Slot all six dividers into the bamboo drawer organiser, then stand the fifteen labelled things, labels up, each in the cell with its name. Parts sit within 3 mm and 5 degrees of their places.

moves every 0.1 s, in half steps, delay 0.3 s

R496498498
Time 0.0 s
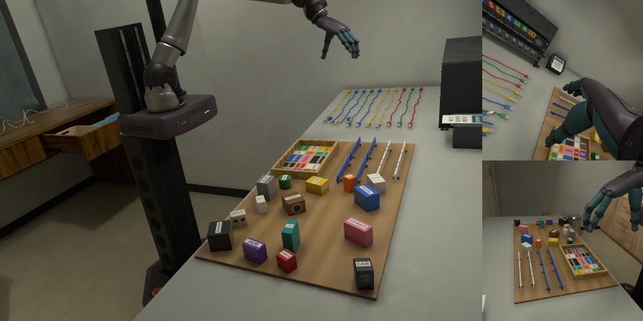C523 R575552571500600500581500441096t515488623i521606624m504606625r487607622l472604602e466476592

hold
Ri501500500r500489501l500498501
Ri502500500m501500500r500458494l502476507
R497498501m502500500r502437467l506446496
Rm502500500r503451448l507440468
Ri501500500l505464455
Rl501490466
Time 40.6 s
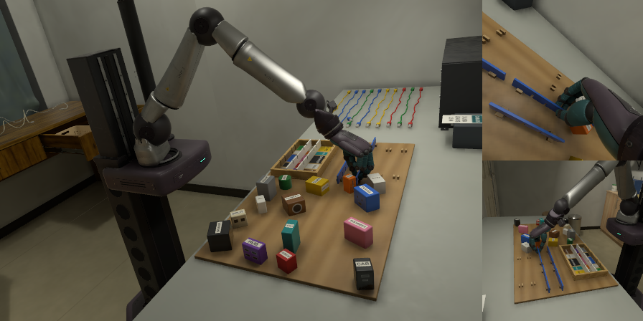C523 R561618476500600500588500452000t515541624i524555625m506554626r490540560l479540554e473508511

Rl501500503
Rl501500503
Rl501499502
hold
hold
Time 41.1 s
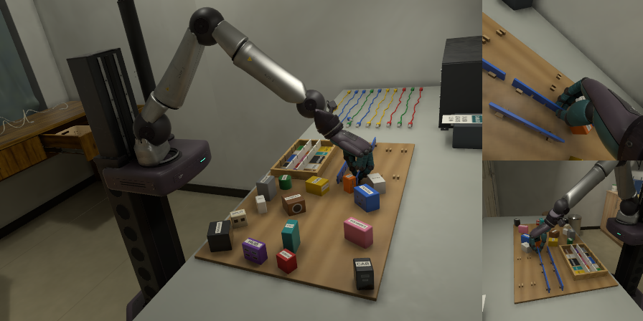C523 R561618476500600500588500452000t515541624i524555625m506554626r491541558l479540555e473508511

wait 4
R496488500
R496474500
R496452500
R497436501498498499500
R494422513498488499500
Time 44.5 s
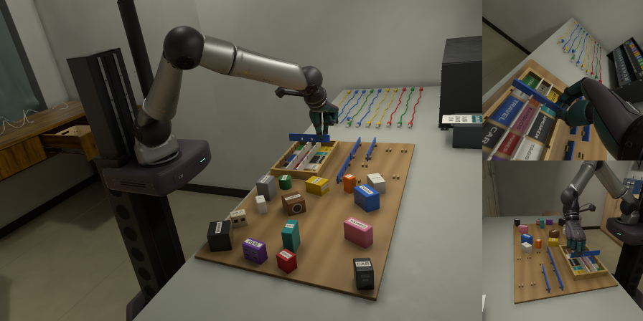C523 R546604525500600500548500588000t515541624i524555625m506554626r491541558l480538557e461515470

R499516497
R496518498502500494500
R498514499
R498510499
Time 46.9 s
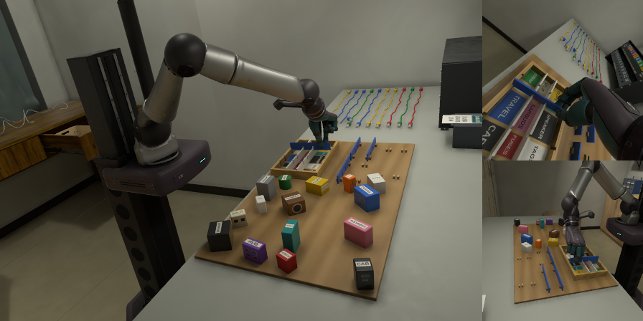C523 R546611525505600502547496588000t515541624i524555625m506554626r491541558l480538557e462519466

hold
hold
hold
R498502499
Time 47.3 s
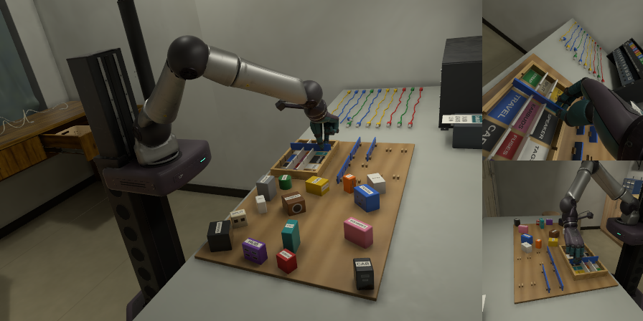C523 R546612524502600503547496588000t515541624i524555625m506554626r491541558l480538557e463521466

R498506499502500501500
R498512499
R498512499
R498512499
R498512499
R498512499
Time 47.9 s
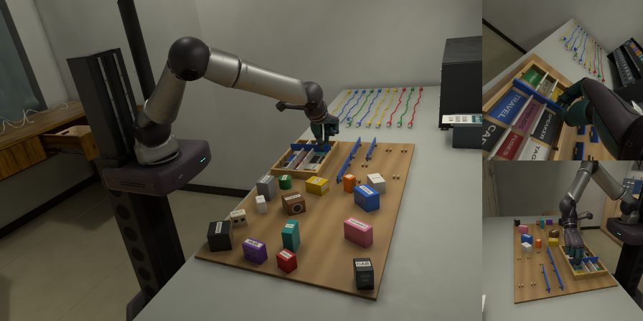C523 R546614524502600504547496588000t515541624i524555625m506554626r491541558l480538557e464522465

R498510499
hold
hold
hold
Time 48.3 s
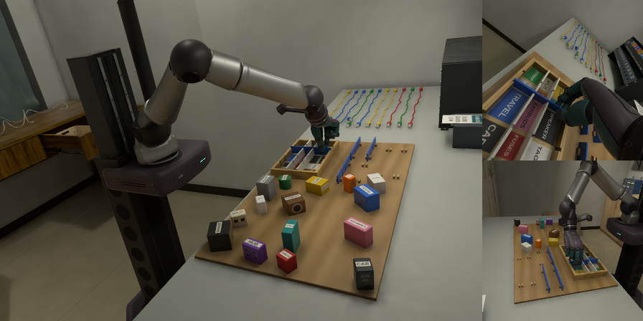C523 R546616524502600504547496588000t515541624i524555625m506554626r491541558l480538557e464523465

Rt501510497i499496499m500495498l500499501
R498496499t500501500i500499500m500499500l500500501
R498494499t500498500i500502500m500502500l500501500
R498490499t500496500i500504500m500504500l500501499
R497482501t500494499i500506499m500506499r500500502l501500500
R496472498500502500500i500504500m500504500r500498503l500500502
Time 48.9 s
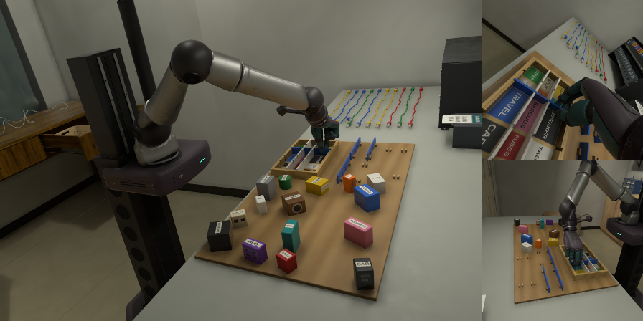C523 R546616524502600504547496588001t515539625i524555625m507555626r491541558l479538557e465523465

R498460488500512500500t500497500i500501500m500502500r500499506
R500454476500526500500
R500456459499544502500l500501501
R502466444499562502500r500500502
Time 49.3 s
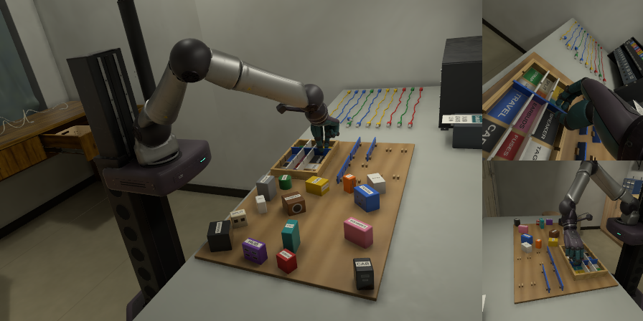C523 R546613524502600504548496588012t515534624i524561625m507561626r491540560l479538558e463521466

R504476430497576501500
R505484422497586501500r499500502
R503488416497590501500
R504490415499592502500
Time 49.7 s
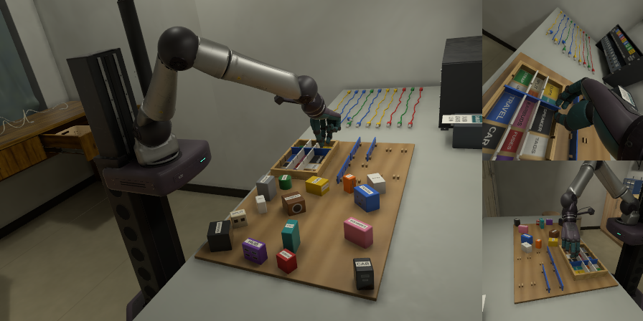C523 R547607517502600503569497572013t515533624i524560625m507561626r491540564l479539559e455510471

R504492415499592502500
R506492415499592502500
R506494420497588501500
R504498425497580501500
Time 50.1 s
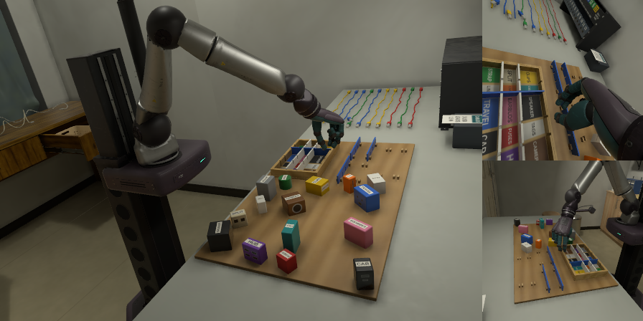C523 R548605503501600501596499528013t515533624i524560625m507561626r490540566l479539559e452500487

R504502436497568501500
R503506447497556501500
R502512460497544501500
R501514472497532501500
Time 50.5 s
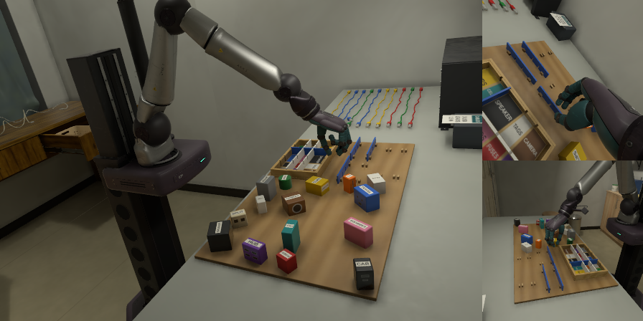C523 R549605490500600501598500479013t515533624i524560625m507561626r490540566l479539559e456496508

R499514482497520501500
R498512488500512500500
hold
R497504497500502500500
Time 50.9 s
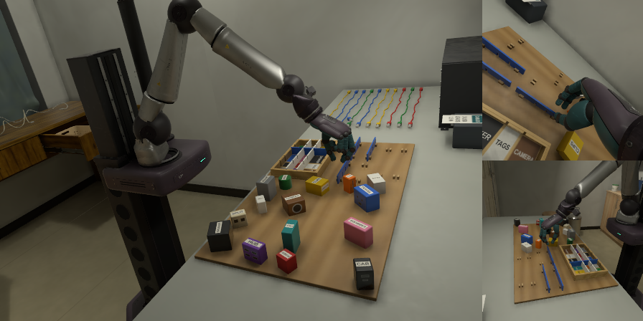C523 R550607484500600500589500455013t515533624i524560625m507561626r490540566l479539559e461499518

hold
hold
hold
R498514499t500498500i499503501m500502500
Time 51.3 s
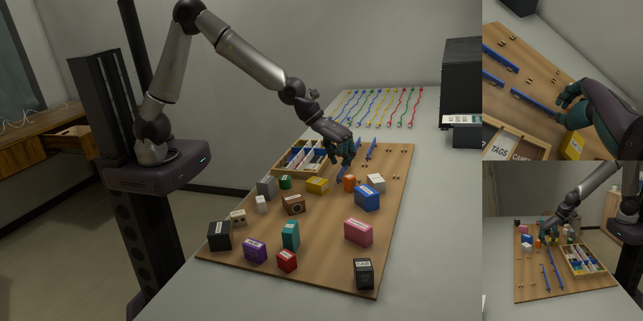C523 R550609483500600500588500452013t515533624i524560625m507561626r490540566l479539559e462499519

R498528499
R496536498i500502500
R496534498
R496528500
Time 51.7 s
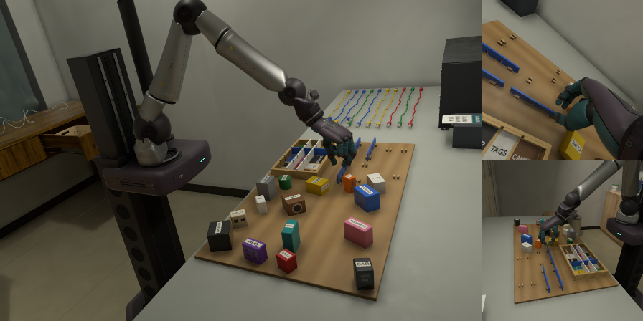C523 R550612483500600500588500452016t515531624i523562626m507562626r490540566l479539559e463500519

R497522501
R497518501
R498510499
R498506499
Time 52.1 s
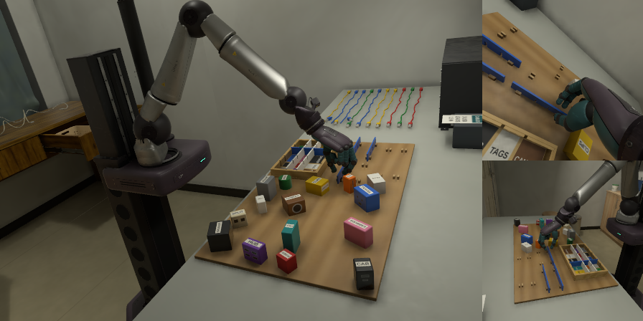C523 R550616482500600500588500452017t515531624i524563625m507563626r490540566l479539559e466502519

hold
hold
hold
Rt500506500i500495500m500494500
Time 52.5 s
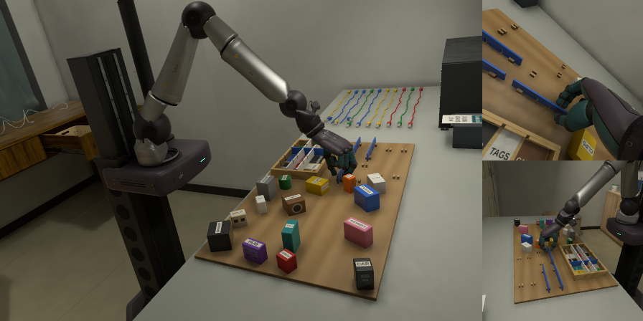C523 R550618482500600500588500452017t515531624i524563625m507563626r490540566l479539559e467503519

hold
Rt500506500i500495500m500494500
Rt500505500i500495500m500494500
Rt500505500i500495500m500494500
Rt500502500i500495500m500498499
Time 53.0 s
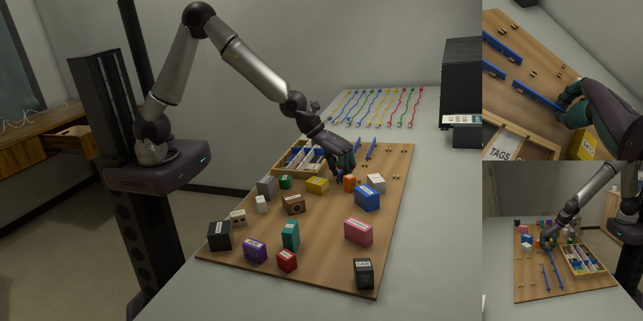C523 R550618483500600500588500452005t515537625i524557625m507556626r490540566l479539559e467503519

Rt501505498i499498499m499497498
Rt501512496i498496498m499494497r500501498l500500499
Rt502518493i498494497m499491496r500500497l501500497
Rt502518493i498492497m499490495
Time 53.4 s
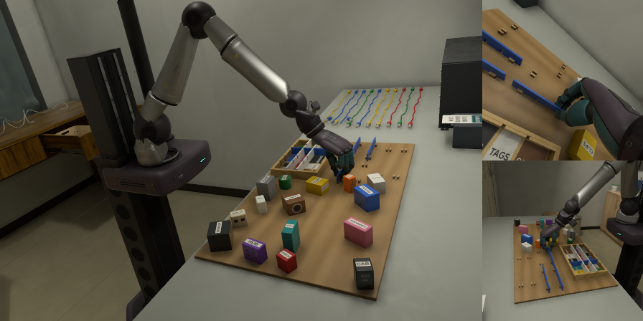C523 R550618483500600500588500452001t515538625i524554626m507554626r490540566l479539559e467503519

Rt502518493r500500497l501501497
Rr500500497
Rl500500498
Rr500501497l500500498
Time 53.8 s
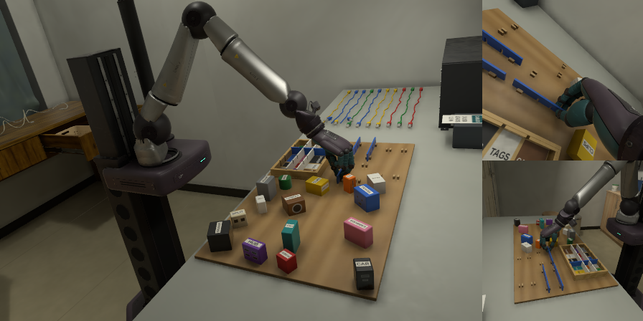C523 R550618483500600500588500452000t515540624i523554625m506554626r490540562l479540556e467503519

hold
Rr500501497l500501498
hold
Rl501499502
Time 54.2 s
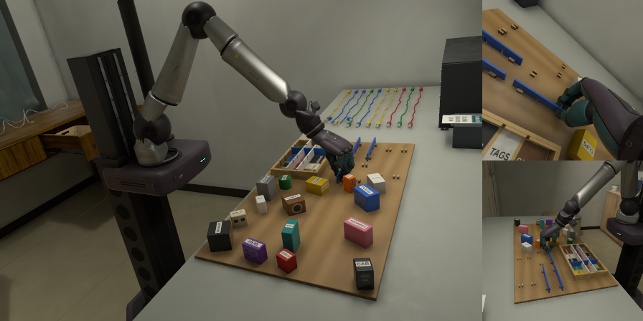C523 R550618483500600500588500452000t515540624i523554625m506554626r490541558l478541553e467503519

Rl501500502
Rl501499502
Rl501499502
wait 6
R498488499
R498474499
R498454499
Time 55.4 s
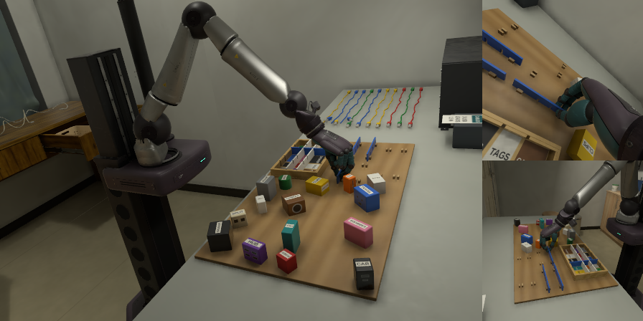C523 R550618483500600500588500452000t515540624i523554625m506554626r490541557l479539555e467503519

R495438502500502500500
R484430517500518500500e459476545
R472432534500540500500e457482590
R459444554500560500500e459494622
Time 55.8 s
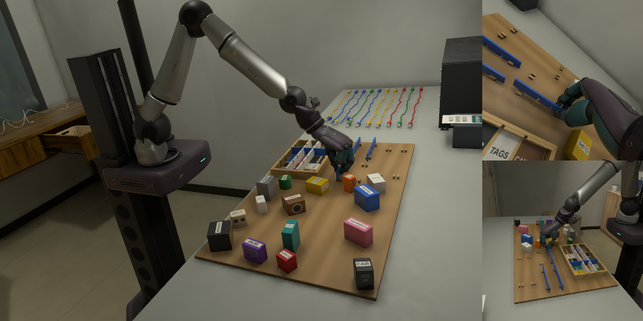C523 R550612483500600500588500452000t515540624i523554625m506553626r490541557l479539555e464501519

R451456564500576500500e463506632
R445470568498584499500e466518629
R442480569498586499500e473528619
R441488571498588499500
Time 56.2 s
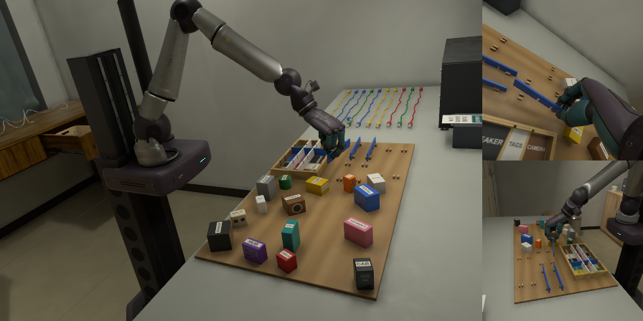C523 R544602490499600501571501429000t515540624i523554625m506553626r490541557l479539555e457499536

R443490571500588500500
R442494573499588502500
R442498573499586502500
R444504570499580502500
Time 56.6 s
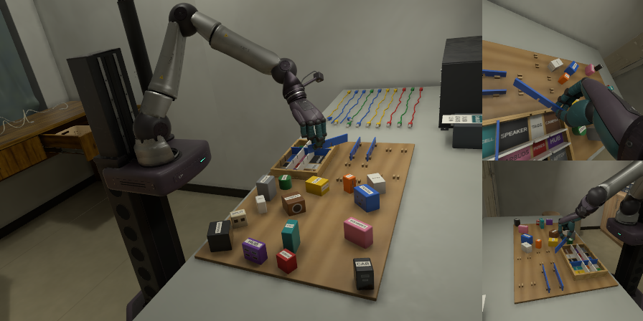C523 R535600502500600501528500404000t515540624i523554625m506553626r490541557l479539556e452503554

R449508563500574500500
R456510553500564500500
R464514543500554500500
R472516534501540503500
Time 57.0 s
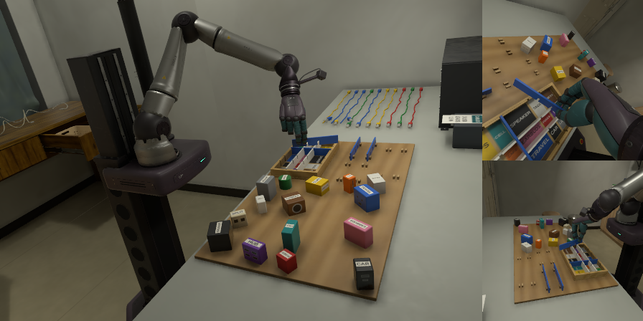C523 R526600513501600500482500402000t515540624i523554625m506553626r490541557l479539556e452509564

R479516524501530503500
R486514513502518501500
R491512507500510500500
hold
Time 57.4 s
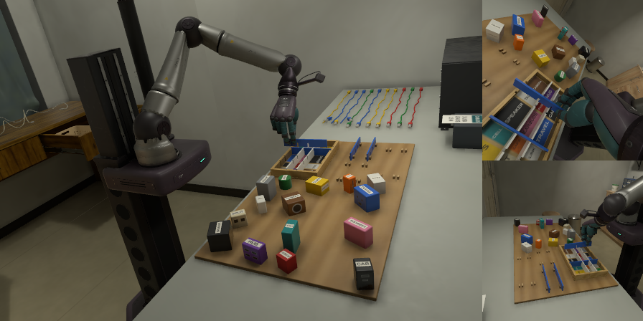C523 R521602520500600500456500410000t515540624i523554625m506553626r490541557l479539556e453513567

R497504501
hold
hold
hold
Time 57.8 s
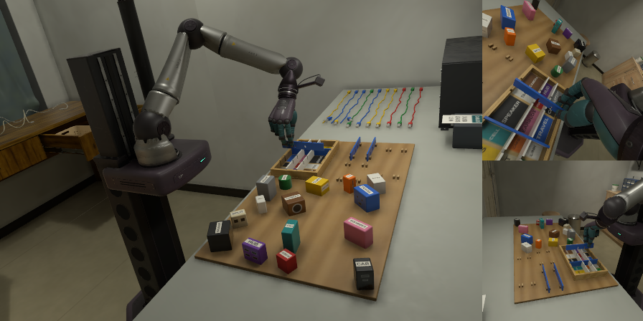C523 R520604521500600500452500412000t515540624i523554625m506553626r490541557l479539556e454514568

R498500499
R498504499499498502500
R498508499497496503500
R499512497494494504500
R500516500494494504500
R500518500
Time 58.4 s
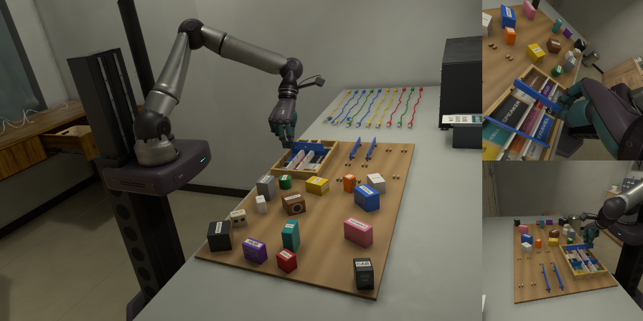C523 R520605521500600499453499412000t515540624i523554625m506553626r490541557l479539556e454514568

R498514499
R496510498
R496506498
R498504499
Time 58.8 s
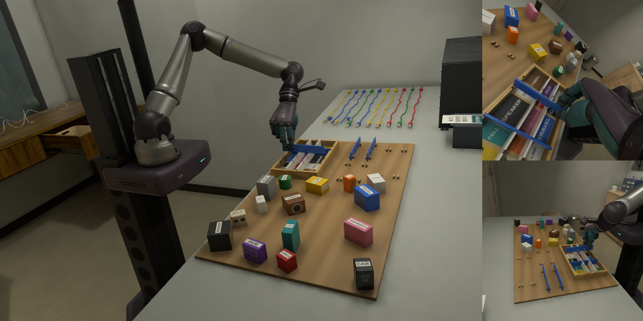C523 R520607521498600496456496411000t515540624i523554625m506553626r490541557l479539556e456517570

hold
hold
hold
hold
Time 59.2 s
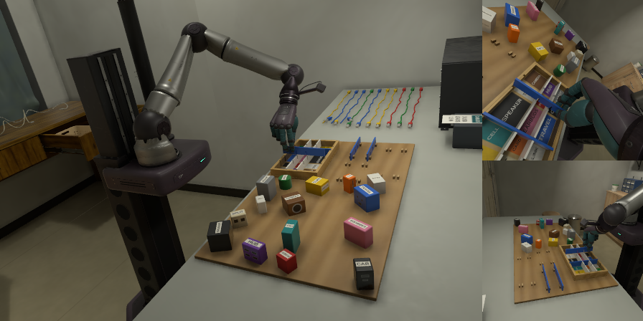C523 R520609520498600496456496411000t515540624i523554625m506553626r490541557l479539556e456517570

hold
R498500499500498500500
R498502499
R498504499
R498504499
R498504499
R498506499502500501500
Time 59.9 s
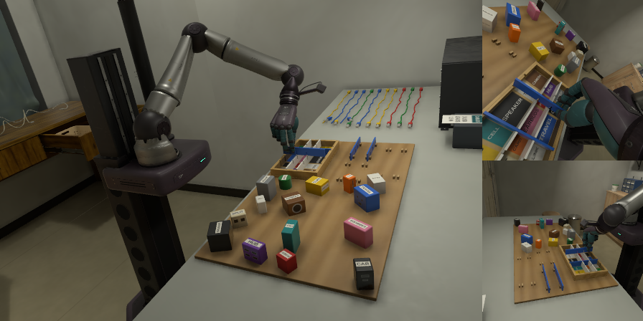C523 R520609520497600496456496410000t515540624i523554625m506553626r490541557l479539556e456517570

R498506499
hold
R498504499
R498504499498500499500
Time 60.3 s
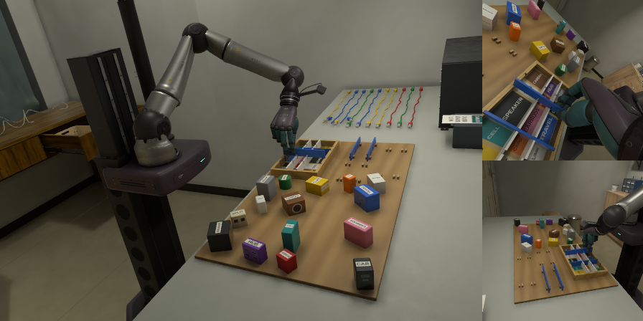C523 R520610521497600497456496410000t515540624i523554625m506553626r490541557l479539556e457518570

R496506498497500497500
R496506498496500494500
R496506500496500494500
hold
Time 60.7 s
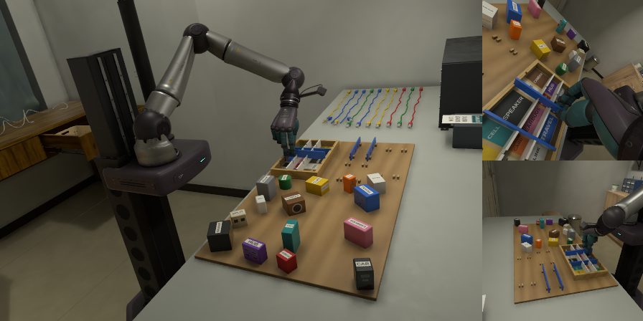C523 R520611521497600496456496410000t515540624i523554625m506553626r490541557l479539556e457518571

hold
hold
hold
hold
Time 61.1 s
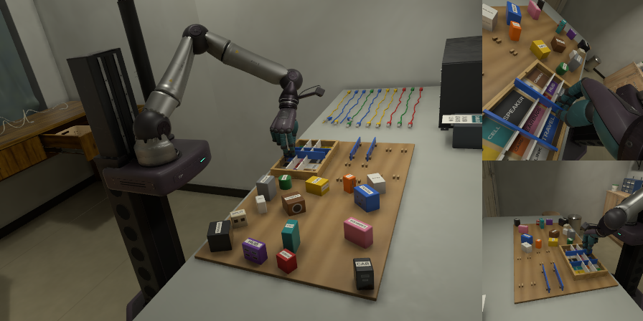C523 R520612521500600495456495410000t515540624i523554625m506553626r490541557l479539556e456519572

R498500499
R498504499
R498510499
R498512499
R498514499
R498512499
R498512499
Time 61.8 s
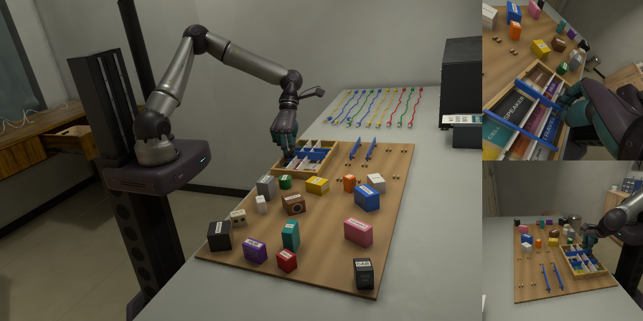C523 R520613521500600495456495410000t515540624i523554625m506553626r490541557l479539556e457520572

R498510499
hold
R498504499
R498502499501500498500
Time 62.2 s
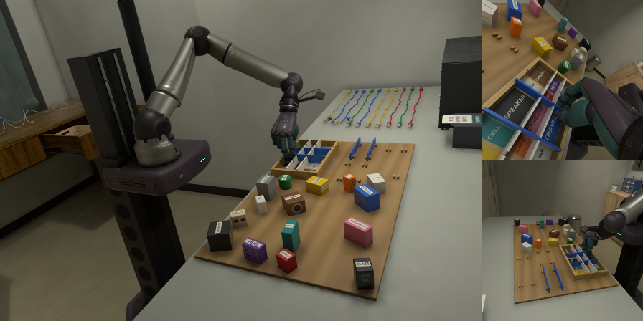C523 R520616521500600495456495410000t515540624i523554625m506553626r490541557l479539556e457521572

R498500499
hold
hold
R498498499t501509497i499496499m500495498l500499501
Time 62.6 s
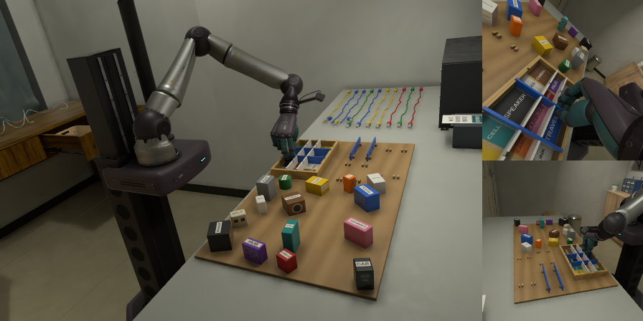C523 R520616521500600495456495410000t515540624i523554625m506553626r490541557l479539556e457521573

R498496499t500499500i500499500m500499500l500500501
R498494499t500498500i500502500m500502500l500501500
R498490499t500496500i500504500m500504500l500501499
R498482499t500495499i500506499m500507499r500500502l501500501
R501472498500498500500t500496500i500506500r500499504l500500502
R512460497500490500500i500503500m500503500
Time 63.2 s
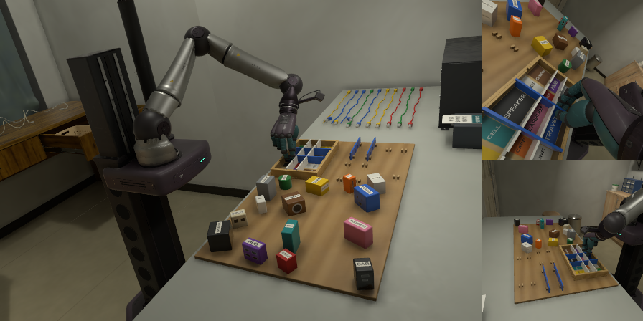C523 R520616521500600495456496410003t515537625i523556626m506555626r490541557l478539556e457520572

R527452492500478500500l500500502
R552456490502460501500i500499500r500500502
R574464484502442501500m501499500r500500502
R597476481502426501500r500500502l501500501
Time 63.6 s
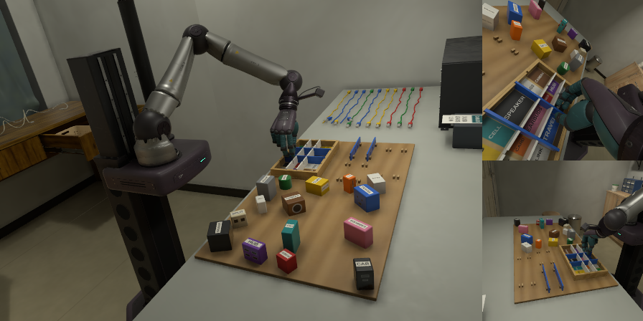C523 R522611520501600495459496409013t514533624i523561625m506561625r490540561l478539557e455518571

R610484478502416501500r500500502
R617488476503412499500r500500502
R619492477503410499500r500500502
R621494478502408501500r500500502
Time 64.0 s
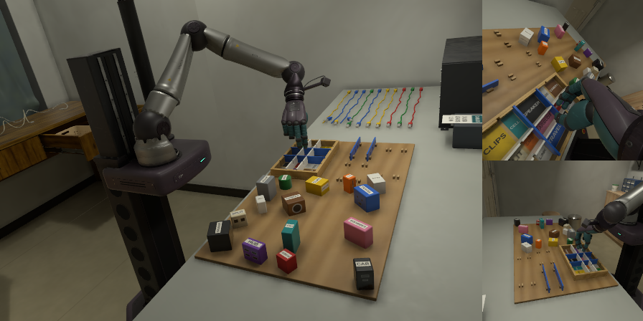C523 R535606518501600496491497400013t514533624i523560625m507560626r490540563l479539559e457515566

R621494478502408501500
R614496477502414501500
R603500479503420499500
R586504483503432499500
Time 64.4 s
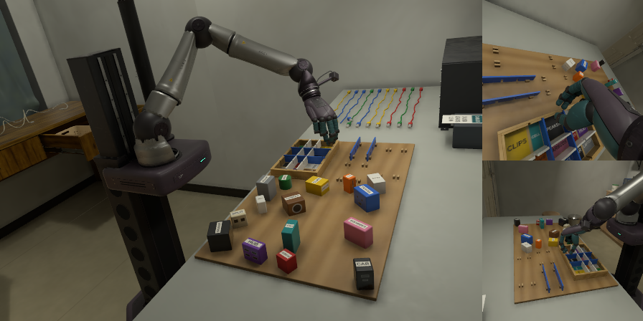C523 R555605515501600499542498409013t514533624i523560625m507560626r490540566l479539559e464512556

R572508485501444498500
R555512489501458498500
R540516493500470500500
R524514495500480500500
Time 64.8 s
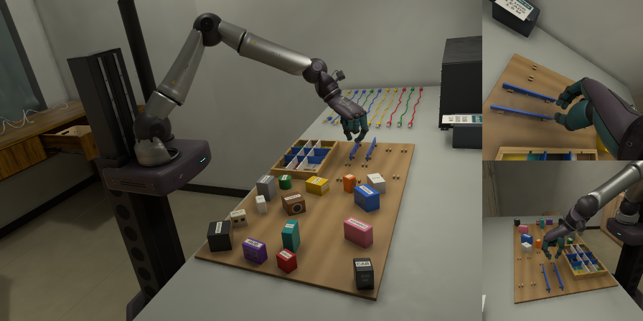C523 R573605511500600500579500439013t514533624i523560625m507560626r490540566l479539559e473512541

R511512496
hold
R498502499
hold
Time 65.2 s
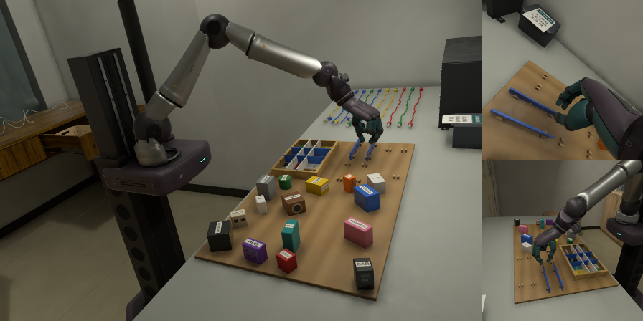C523 R579608511499600499587500451013t514533624i523560625m507560626r490540566l479539559e477514534

hold
R497514501t501498500i500502500m500503500
R497528501503498499500
R497536501t500498500
R496534498
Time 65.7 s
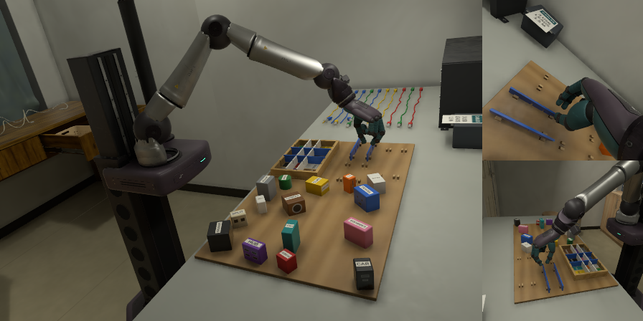C523 R579609510500600500588500452013t515533624i523560625m507560626r490540566l479539559e477514534

R498528499
R498524499
R498518499
R498512499
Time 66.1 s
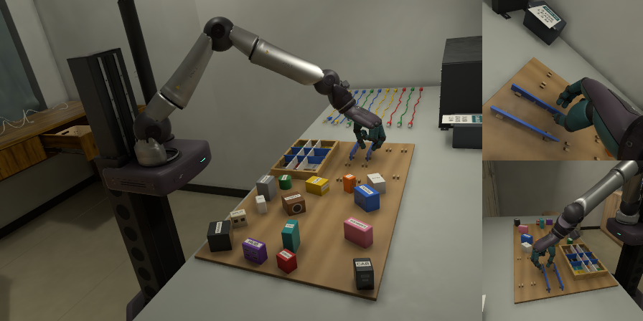C523 R579614511500600501588500453017t515531625i523562625m507563626r490540566l479539559e479516534

hold
hold
hold
Rt500506500i500495500m500494500
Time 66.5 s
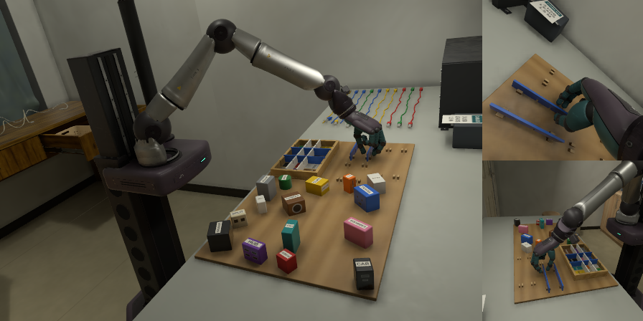C523 R579618511500600501588500453017t515531625i523562625m507563626r490540566l479539559e480517534

hold
Rt500506500i500495500m500494500
Rt500505500i500495500m500494500
Rt500505500i500495500m500494500
Rt500505500i500494500m500495500
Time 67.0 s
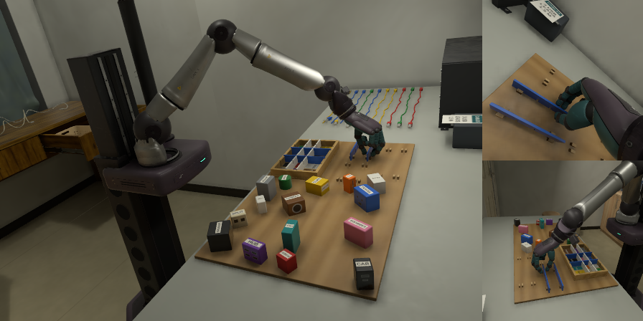C523 R579618511500600501588500453008t515536625i523558626m507558626r490540566l479539559e480518534

Rt501507498i500498499m499497498r500500499
Rt501513495i499495497m499495496r500500497l500500498
Rt502519492i498493496m499492495
Rt502517493r500500497l501500497
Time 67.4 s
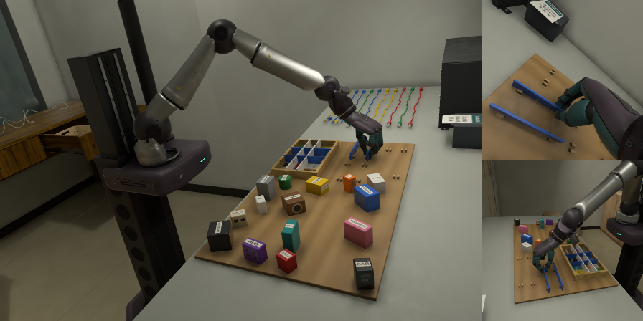C523 R579618511500600501588500453001t515538626i524554626m507554627r490540566l479539559e480517534

Rt502517493i498491496m499490495r500500497
Rr500500497l501501498
Ri498491497r500500497l500500498
hold
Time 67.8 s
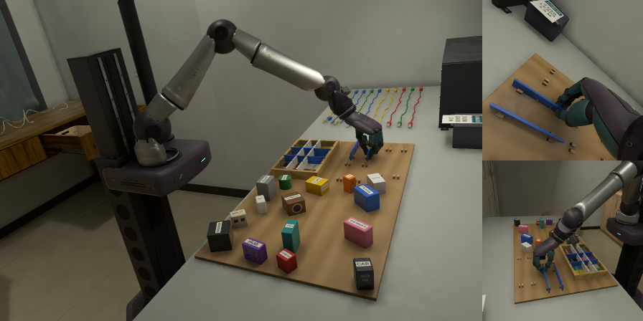C523 R579618511500600501588500453000t515540624i524554625m507554626r490540562l479539557e480518534

Rr500501497l500500498
Rl501499502
hold
hold
